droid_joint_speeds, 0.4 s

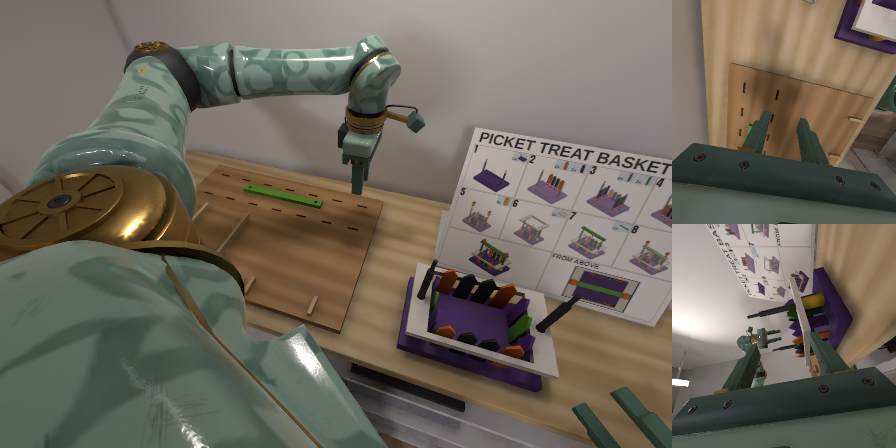R joints 19 40 -39 102 -57 40 -16, 447 -73 931, 32 95 0, -1 0 -100, 70. L joints 97 75 -91 107 -125 109 -58, 430 412 1000, -1 0 -100, -81 -58 1, 38. Torso joints 334. Base. Head 54 47. Camera 115 65 1370, 40 55 -73, 81 -59 0

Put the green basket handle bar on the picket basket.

[0.00, 0.00, 0.00, 0.00, 0.00, 0.00, 0.00, 0.36, -0.25, 0.35, -0.05, -0.31, 0.13, -0.42, -0.44, 0.65, 0.000, 0.000, 0.000, 0.000, 0.00, 0.00]
